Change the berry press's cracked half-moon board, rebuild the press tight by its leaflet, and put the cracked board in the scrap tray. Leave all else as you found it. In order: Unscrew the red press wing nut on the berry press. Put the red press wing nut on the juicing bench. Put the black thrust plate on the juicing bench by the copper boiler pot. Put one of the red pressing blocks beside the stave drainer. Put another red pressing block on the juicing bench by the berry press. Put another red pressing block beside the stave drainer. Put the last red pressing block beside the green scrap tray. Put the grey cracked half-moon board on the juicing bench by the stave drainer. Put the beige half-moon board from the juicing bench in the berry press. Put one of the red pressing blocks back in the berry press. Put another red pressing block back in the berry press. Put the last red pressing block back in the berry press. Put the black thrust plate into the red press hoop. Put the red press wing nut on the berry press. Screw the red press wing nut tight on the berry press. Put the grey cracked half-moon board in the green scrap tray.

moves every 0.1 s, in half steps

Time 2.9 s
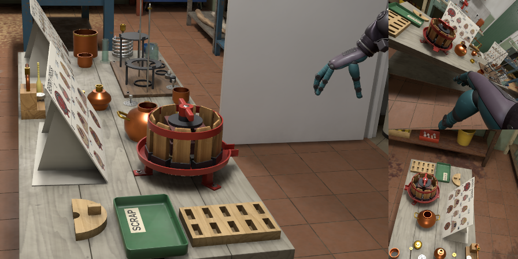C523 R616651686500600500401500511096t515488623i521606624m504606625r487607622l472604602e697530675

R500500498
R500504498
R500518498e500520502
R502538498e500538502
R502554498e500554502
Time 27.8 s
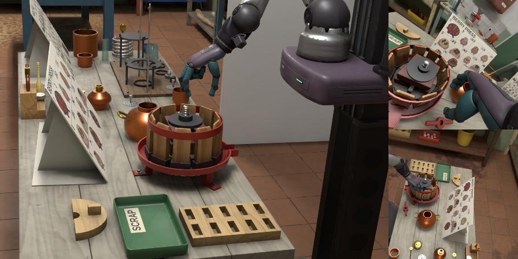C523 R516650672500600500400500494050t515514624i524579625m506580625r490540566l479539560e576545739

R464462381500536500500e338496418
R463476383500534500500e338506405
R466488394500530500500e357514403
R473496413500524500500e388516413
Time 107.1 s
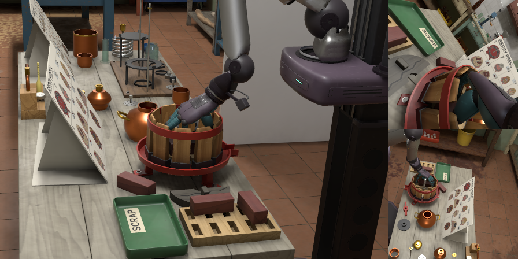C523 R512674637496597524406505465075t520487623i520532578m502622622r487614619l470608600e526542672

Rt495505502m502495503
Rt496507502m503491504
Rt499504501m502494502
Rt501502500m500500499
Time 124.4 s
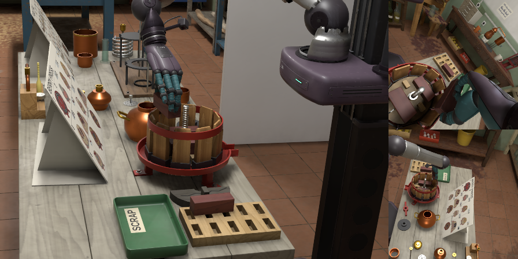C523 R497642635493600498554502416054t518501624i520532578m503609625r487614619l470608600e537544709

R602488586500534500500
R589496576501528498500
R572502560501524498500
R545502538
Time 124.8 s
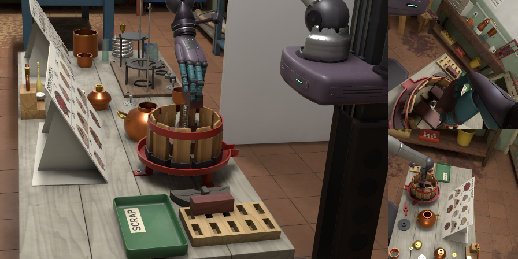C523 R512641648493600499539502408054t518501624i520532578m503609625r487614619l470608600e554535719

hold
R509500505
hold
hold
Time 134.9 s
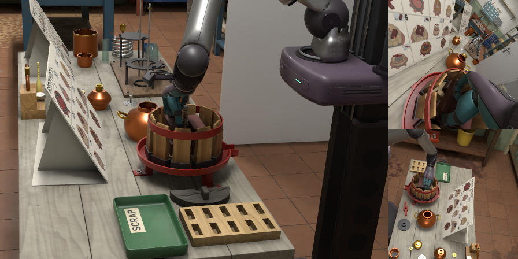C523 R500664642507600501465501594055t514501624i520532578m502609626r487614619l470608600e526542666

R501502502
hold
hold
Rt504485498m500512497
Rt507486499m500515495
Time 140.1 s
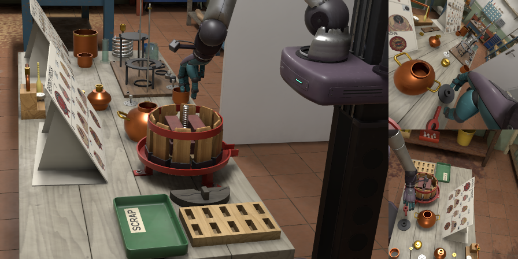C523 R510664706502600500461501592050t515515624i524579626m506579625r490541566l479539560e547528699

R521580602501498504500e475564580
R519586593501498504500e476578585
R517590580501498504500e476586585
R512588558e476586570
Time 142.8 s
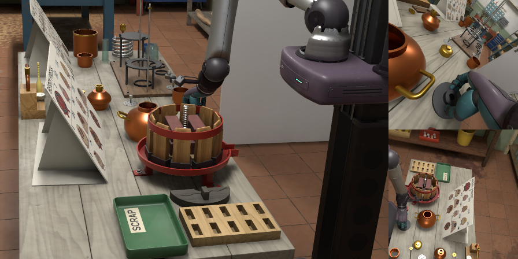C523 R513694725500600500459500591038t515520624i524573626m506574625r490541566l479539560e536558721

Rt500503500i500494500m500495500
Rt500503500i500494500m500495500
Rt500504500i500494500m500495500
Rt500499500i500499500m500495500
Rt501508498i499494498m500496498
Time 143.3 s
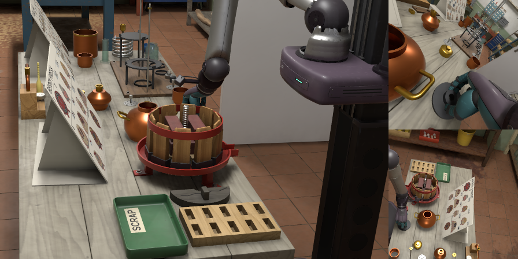C523 R513694725500600500459500591032t515521624i524568626m506568626r490541566l479539560e536558721

Rt502526492i498486495m500489495r500500497l500500498
Rt504540485i497479493m499483492
Rt504538485r500500497l501500497
R500492500i497479493m499483493r500500497
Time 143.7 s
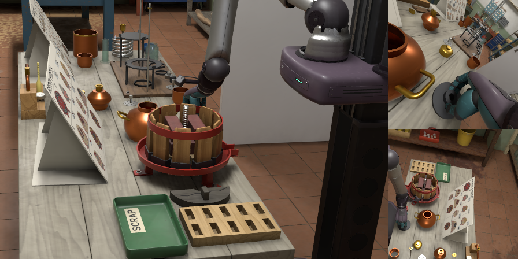C523 R513694725500600500459500591027t515525624i524567625m505566625r490540563l479539557e536558721

R500460500r500500497l501501498
R500418500i497478492r500500497l500500498e534418475
R502380501t505541482i496476491m500481492r500500497l500500498e556382458
R503360497t506542480i496474490m500480491l500500498e571368441
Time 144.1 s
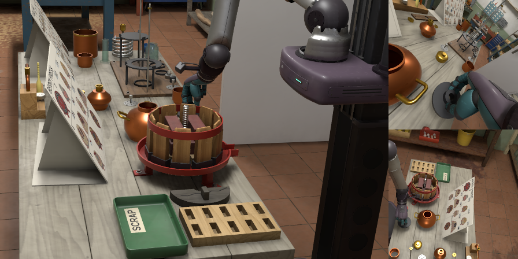C523 R513681725500600500459500591026t515525624i525567626m505566625r490540559l479540554e541547718

R501358488500496500500r500501497l500501498
R500366471500488500500m501481491l500501498
R497390437500476500500
R495414403500466500500i492475490r499501499l500501499
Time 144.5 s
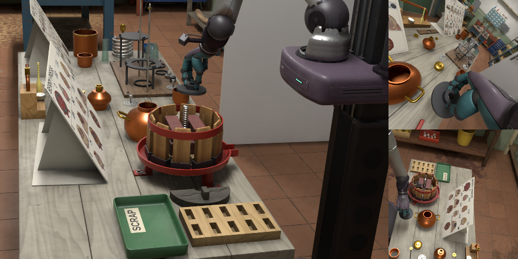C523 R512660718500600500451500587025t514526624i529566625m507566625r490541557l478541552e553526705

R494434377500460500500e539446430
R492444369500458500500e535456435
R493450367500458500500t507542480r500501499l500500499
R493454367498458499500
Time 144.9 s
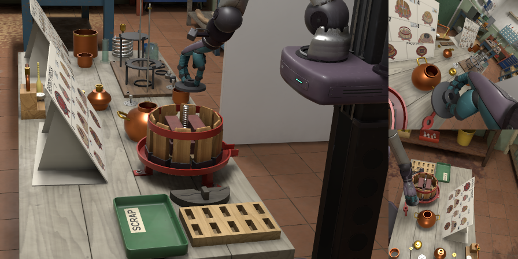C523 R511651696500600501432499573026t514526624i528567625m507566625r490542556l478542551e559518693

R494458363498456499500
R492462362498456499500
R492466362500456500500
R492470362500458500500t508542480i492474489e509490463
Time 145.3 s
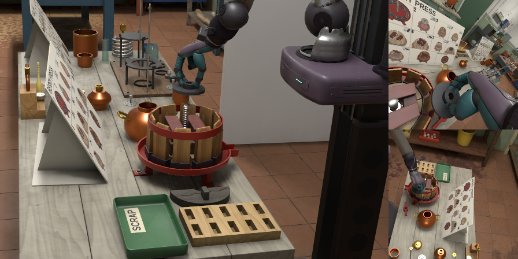C523 R509645673500600501415500553026t515526624i527567625m507566625r490543556l478542551e563513683

R492476362500458500500e496498470
R492482369498460499500e486504475
R493490386498464499500i500473490m499483492e479508477
R497496408498472499500t500543479m499485492e478512483
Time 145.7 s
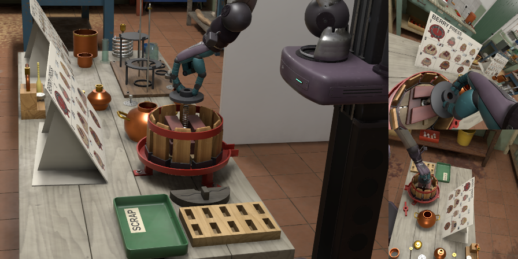C523 R508643651500600501406500533026t522525624i521568626m506563624r490543556l478542551e562513679

R498500443498482501500e482508489
R500498473t498543480e492504493
Re499502498
hold
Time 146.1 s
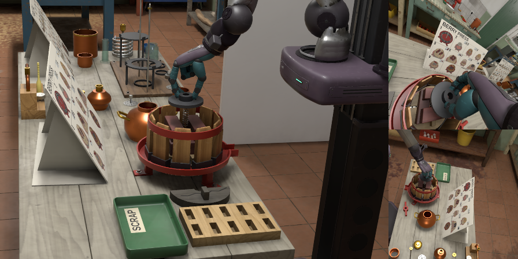C523 R507643646500600500404500527026t518525624i523568626m505564624r490543556l478542551e559514677

hold
Rt501542480
hold
R503500503
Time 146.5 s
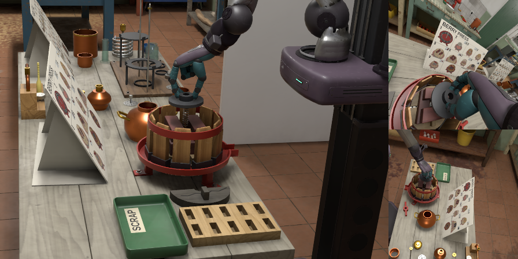C523 R507643646500600500404500527026t514526624i523568626m505565624r490543556l478542551e559514677

R504504507501500502500
R506510508
R505512506
R503514503499500502500
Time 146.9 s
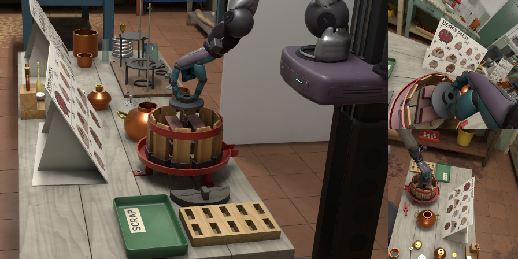C523 R508645647499600501404499527025t512526623i524568626m505565624r490543556l478542551e557516678

R502514501
R502524501t508541481m500482492
R502542501
R501554502
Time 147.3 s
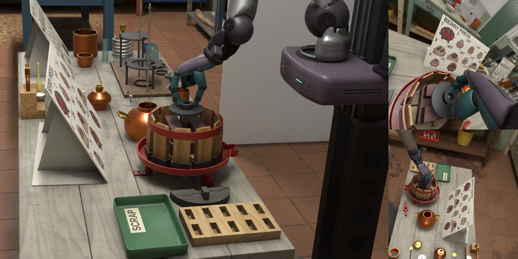C523 R508651647499600500404499527025t513526624i524568626m505565624r490543556l478542551e551519678

R501554502
R501538502
R504520501
hold
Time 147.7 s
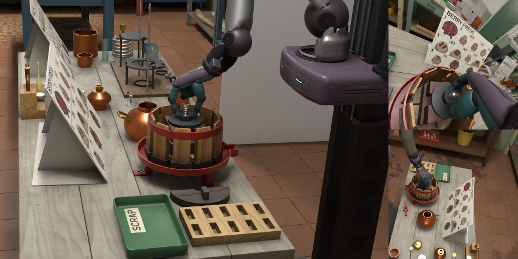C523 R508657647498600500404498527025t513526624i524568626m505565624r490543556l478542551e541526678

hold
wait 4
R501500502
Rt508541481i497472489m500483493
hold
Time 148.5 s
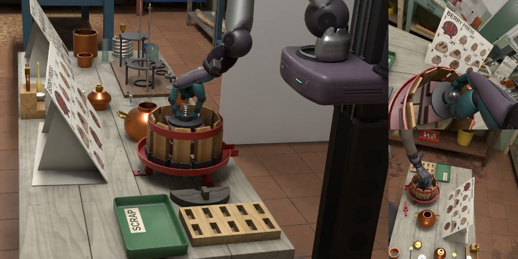C523 R508657647498600500404498527025t513526624i525568626m506564624r490543556l478542551e541526678

R502498501500500500500
hold
Rt509541480i490473488m500485493
hold
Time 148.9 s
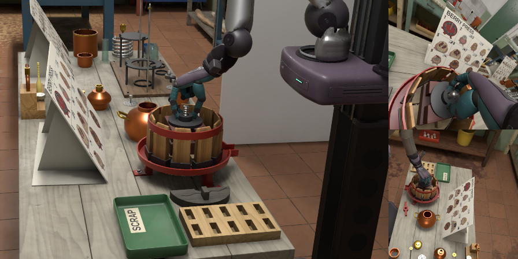C523 R508657647498600501404498528023t512527623i529567626m506564625r490543556l478542551e541526678

R502500501t506522493i494486496m500492497
Rt499500500i502499500m500499500
R502498501t499498500i503501500m500502500
Rt499497500i503503500m500504500
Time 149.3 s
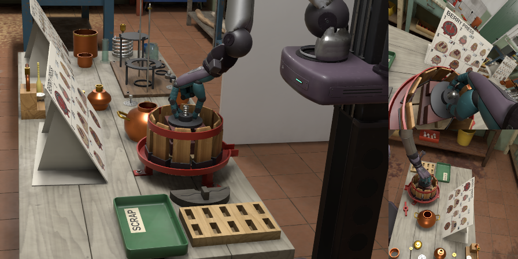C523 R508657647498600501404498527027t512524624i529569626m506565625r490543556l478542551e541526678

Rt501492500i501509499m500511500r500499502l500499501
Rt503487500i497512499m501516500r500498506l501498505
R503480503500498500500t503491500i496508499m501511500r500499505l501499504
R504448507500494500500t502497500i495503500m500504500r500499503l501498504
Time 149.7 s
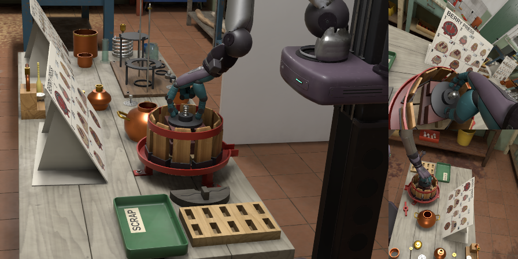C523 R508657647498600500404498527051t514513624i527580625m506580625r490541560l478540555e542526678

R511426528500484500500r500500502l500499504
R522426562500472500500t500501501r500500502
R531452594500464500500i499499500r500500502l500501503e621448556
R536486612501460498500r500500502l501500502e587478581
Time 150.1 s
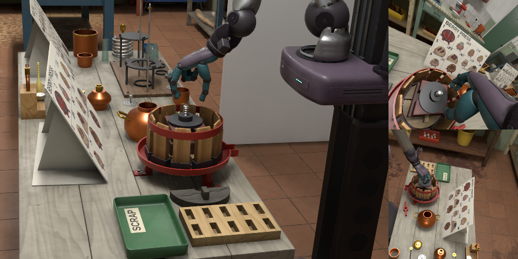C523 R510646655498600500401498514051t515514624i524580625m506580625r490541563l478539558e561514682

R540516615501460498500r500500502l501500501e553508613
R540540614501460498500r500500502
R539556609498458499500
R537572604498458499500
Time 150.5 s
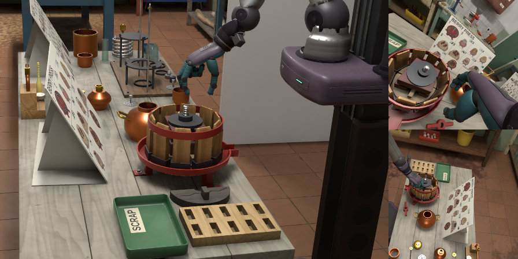C523 R517651674499600500400500490050t515514625i524579625m506580625r490541565l479539560e568518704

R532584597500456500500r500500501
R528598585500456500500
R526608570500456500500
R520614554500458500500
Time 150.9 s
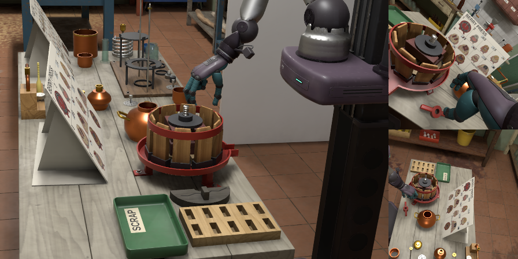C523 R521666689500600500406500465050t515514625i524579625m506580625r490540566l479539560e574537733

R514612537500460500500
R508602521502466501500
R505580512502474501500
R503546503
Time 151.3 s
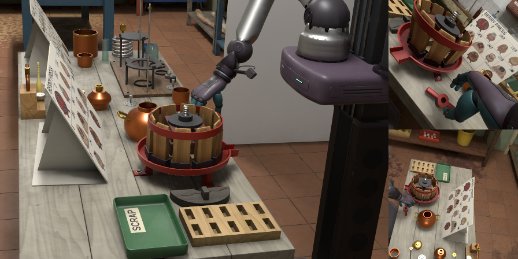C523 R523684694500600500416500446050t515514625i524579625m506580625r490541566l479539560e577558747

R502520501
R502504499500498500500
hold
hold
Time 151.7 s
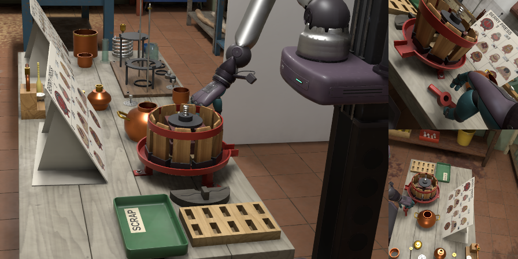C523 R523687694500600500417500444050t515514625i524579625m506580625r490541566l479539560e577561748

R501518498500514500500e478510498
R503538497500526500500
R505550497501524498500
R504546499
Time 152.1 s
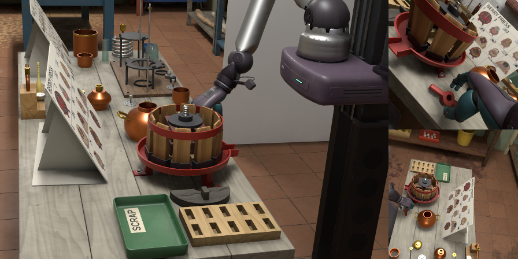C523 R524692694500600500412500453050t515514625i524579625m506580625r490541566l479539560e572565748

R502530501
hold
hold
hold
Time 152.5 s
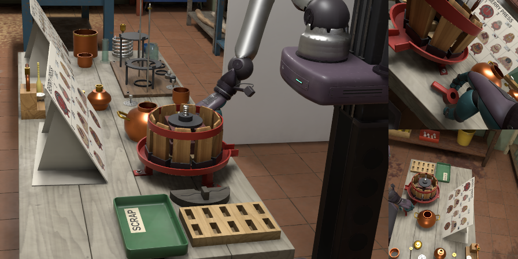C523 R524695694501600500411501454050t515514625i524579625m506580625r490541566l479539560e570568748

hold
hold
R501498498
R499498496
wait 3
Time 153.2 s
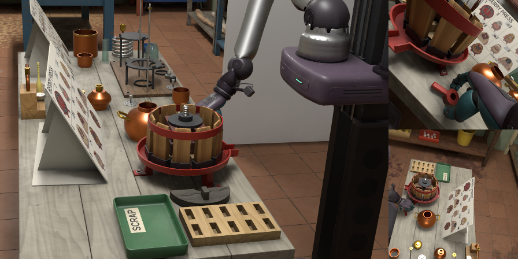C523 R524695694501600500411501454050t515514625i524579625m506580625r490541566l479539560e569568748

Rt500505499i500495500m501496500
hold
Rt500505500i500495500m500496500
Rt500504500i500496500m500496500
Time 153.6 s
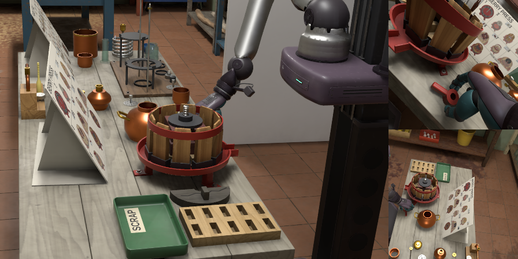C523 R524695694501600500411501454040t515519624i524574625m506575625r490541566l479539560e569568748

Ri500496500m500496500
Rt500504500i500496500m500496500
Rt500499500i500496500m500496500
Ri500496500m500496500
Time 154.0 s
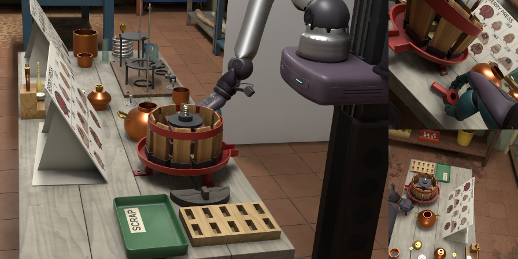C523 R524695694501600500411500454034t515520624i524569625m506570625r490541566l479539560e569568748

Ri500495500m500496500
Ri500501500m500496500
Rm500496500
Rt501508499i499495499m500497499
Rt502523495i498487497m499491496r500500497l500500498
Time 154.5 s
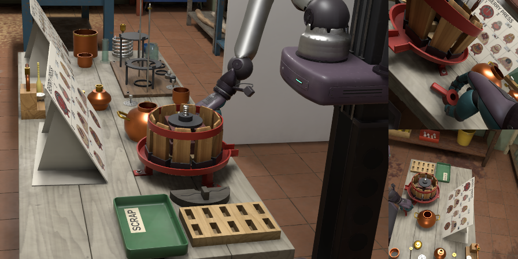C523 R523695694501600500411500454031t515521624i524567625m506567625r490541566l479539560e569568748

Rt502523495m499490496l501500497
R502492501t502525493i498487496m499489495r500500497
R501460498499502502500t503529491i498485495m500487495r500500497l501501497
R499422496499506502500t503531490i498484495m500486494r500500497
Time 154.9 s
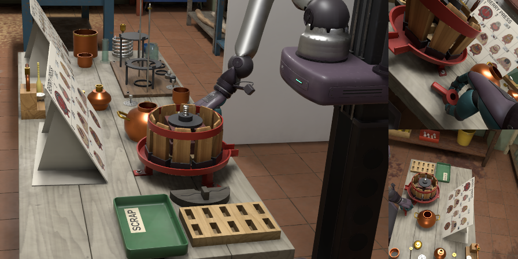C523 R523692694500600500411500455028t515523624i524567625m506566625r490540562l479540556e570566748

R499388489500508500500t504535487i498481493m500484493r500500497l500500498
R497370482500508500500t505538484i497479492m499482492r500500497l500500498
R493364473500510500500t505542482i497477492m499480491l500500498
R488366461500510500500r500501497l500501498
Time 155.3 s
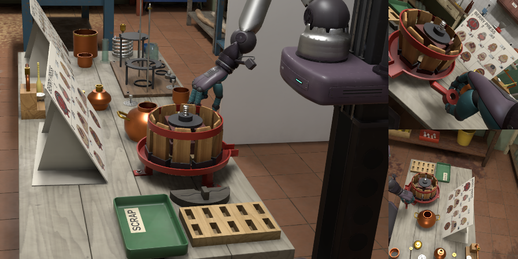C523 R522671691500600500408500460027t515524624i524567625m505566625r490540558l479540553e575546739

R484374446500510500500i497477491l500501498
R480382432500510500500i496477491
R474396418500510500500r499501499l500501499
R469410404500510500500
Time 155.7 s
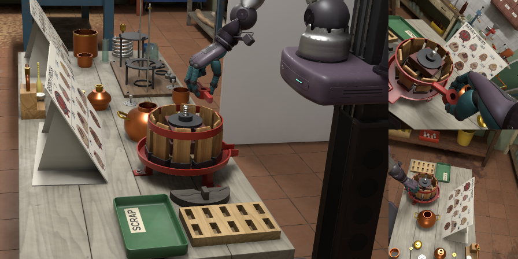C523 R519651680500600500406500465027t515523624i524566625m505565625r490542556l478541551e578525720

R463430389500510500500
R462448381500510500500m500481491r500502499e459444359
R460468378499510502500e448466377
R461484383499510502500e443484396
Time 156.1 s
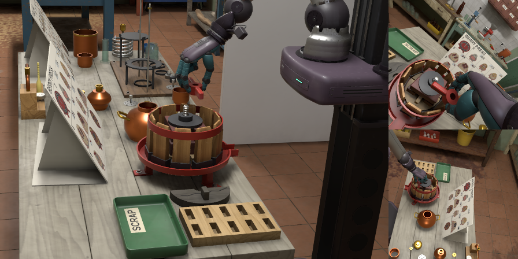C523 R512643660500600500404500471027t515523624i524566625m506565625r490543556l478541551e571514696

R465496396500508500500e444498411
R473504413500506500500e452504428
R483504443e468506451
hold
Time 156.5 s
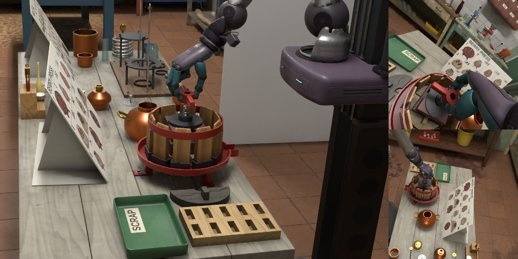C523 R507644646500600500403500474027t515523624i524566625m506565625r490543556l478541551e563514683

hold
hold
hold
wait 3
R503496503500502500500
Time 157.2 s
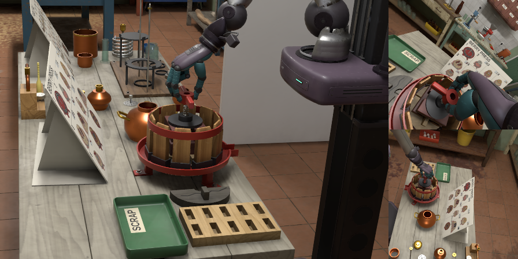C523 R507644645500600500403500474027t515523624i524566625m506565625r490543556l478541551e562514682

hold
hold
hold
R501504502498498499500
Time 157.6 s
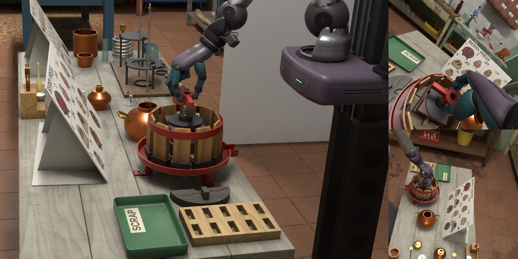C523 R507644646500600500403500475027t515523624i524566625m506565625r490543556l478541551e562514682

R501512504498496499500
R501518504
R501518502500502500500
R501510502500528500500
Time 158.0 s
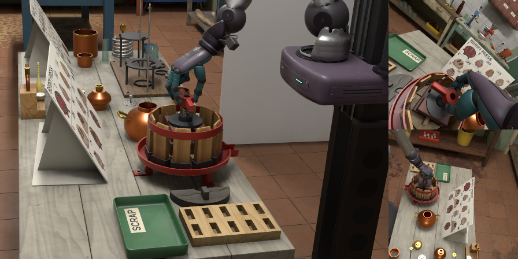C523 R507647646500600500403500474027t515523624i524566625m506565625r490543556l478541551e559516685

R502504501500558500500
R502500501500580500500e491498424
R502500501502588501500
R499500502502588501500
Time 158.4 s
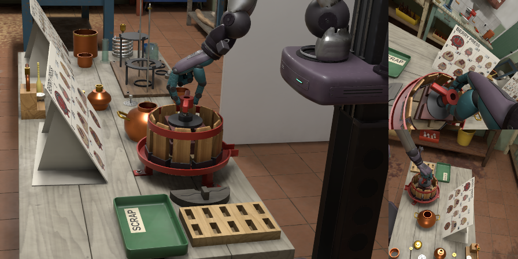C523 R507647646500600499401500512027t513523624i524566625m507565625r490543556l478541551e557515674

R499500502502590501500
R499500502500590500500
R501500502500590500500
R501500502500590500500t508542481m499482492
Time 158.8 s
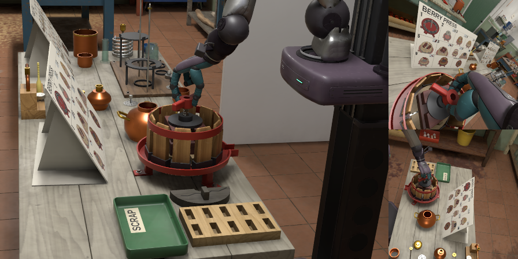C523 R507647646500600499420500560027t512523624i524565625m507565625r490543556l478541551e553518667

R502498501501586498500
R500496500501562498500
R500492500
hold
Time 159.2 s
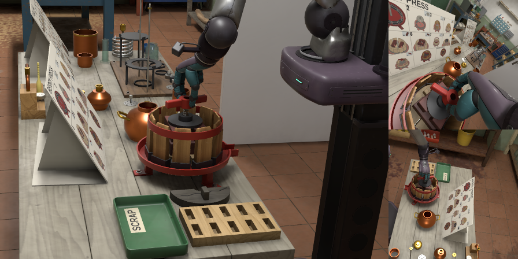C523 R508647646501600500448500586027t513523624i524566625m507566625r490543556l478541551e548521663

R499492502
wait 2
Rt504523493i498488496m499490496
Rt500501500i500500501m500499500
R499492502t500498500i500502500m500502500
Rt500497500i500504500m500504500
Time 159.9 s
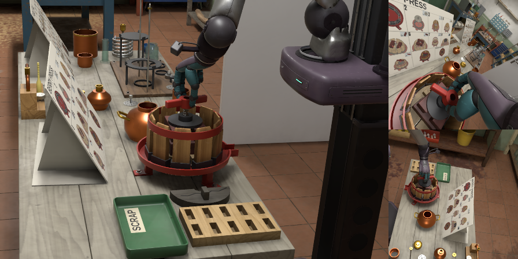C523 R507647646500600500449500586032t512520624i524567626m507567626r490543556l478541551e548520664

Rt501492499i500510499m500510499r500499502l500499501
R502494501t503490500i500511500m500513500r500496504l501497503
R502470501t502494500m500508500r500499505l501498505
R502446501t501500500r500499503
